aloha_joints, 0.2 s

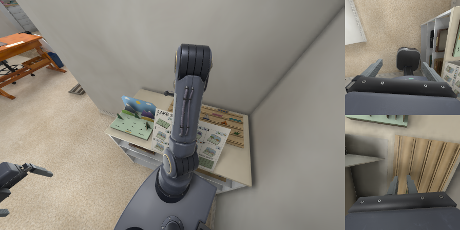R joints 33 14 -27 107 -5 43 100, 251 -531 972, 0 1 -100, 41 -91 -1, 22. L joints -30 16 -12 96 -16 76 23, 420 150 1153, 0 0 -100, 0 -100 0, 110. Torso joints 582. Base. Head -58 52. Camera 12 -65 1589, 33 -52 -79, -85 -53 0
[-0.518, 0.280, -0.206, 1.670, -0.285, 1.321, 0.404, 1.00, 0.585, 0.250, -0.476, 1.872, -0.085, 0.750, 1.744, 0.20, 0.582, 0.000, 0.000, 0.000, -1.010, 0.901]

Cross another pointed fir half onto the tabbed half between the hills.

[-0.518, 0.280, -0.206, 1.670, -0.285, 1.321, 0.404, 1.00, 0.640, 0.259, -0.507, 1.906, -0.041, 0.696, 1.749, 0.20, 0.582, 0.000, 0.000, 0.000, -1.010, 0.901]
